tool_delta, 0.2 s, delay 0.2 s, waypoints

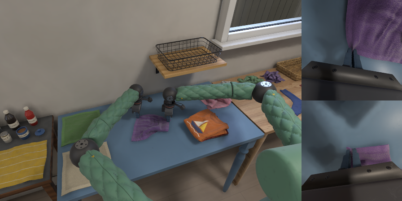R 105 918 914, 0 100 0, -13 0 -99, 8. L -96 918 949, 0 100 0, -13 0 -99, 4. Base. Camera 1714, -1 64 77, 100 1 0

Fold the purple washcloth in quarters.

R492516490500500500501 L493521490500500500498 B500500500
